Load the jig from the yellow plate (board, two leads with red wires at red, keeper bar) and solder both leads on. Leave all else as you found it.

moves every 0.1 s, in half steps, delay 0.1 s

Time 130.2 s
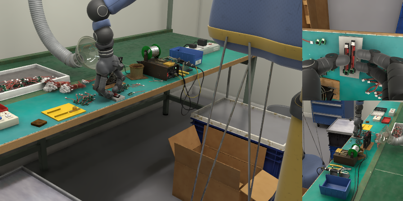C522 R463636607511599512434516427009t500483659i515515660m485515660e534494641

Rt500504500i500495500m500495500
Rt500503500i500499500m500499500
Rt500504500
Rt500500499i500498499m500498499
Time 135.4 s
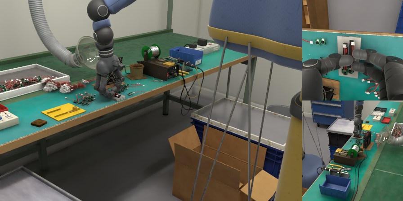C522 R463636607510599512434516426000t500489658i515508660m485508660e535494641

R502498502
R504498501
hold
R500498498
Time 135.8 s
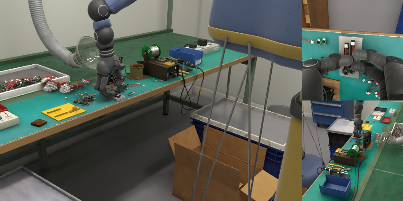C522 R464636607510599511435515426000t500489658i515508660m485508660e535494641

hold
hold
R502498498
hold
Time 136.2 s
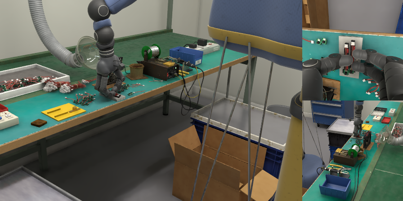C522 R464636607510599511435515426000t500489658i515508660m485508660e535494641

hold
hold
hold
hold
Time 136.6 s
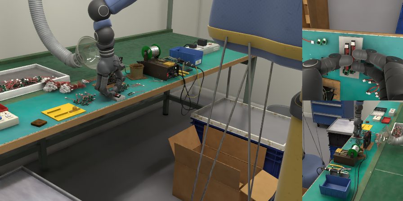C522 R464636607510599511435515426000t500489658i515508660m485508660e535494641

hold
hold
hold
hold
